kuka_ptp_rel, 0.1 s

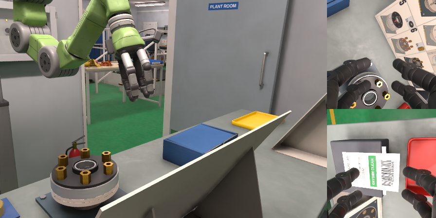R joints -3 26 25 59 141 116 -35, 672 -166 1001, 26 0 -97, -97 1 -26, 60, tips 19 -38 147, 18 38 147, -18 38 147, -18 -38 147. L joints 6 -10 66 79 127 142 -90, 560 238 1141, 42 0 -91, 79 -50 37, 30, tips 18 23 146, 18 -23 147, -18 -23 147, -18 23 147. Torso joints 824. Base. Camera 997 -163 1269, -65 71 -27, 73 68 5

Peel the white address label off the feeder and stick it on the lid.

R: PTP_REL {A1 0.05, A2 0.39, A3 -1.34, A4 -0.64, A5 1.16, A6 -2.26, A7 1.13}
R: GRIP(60.2)
L: GRIP(29.8)
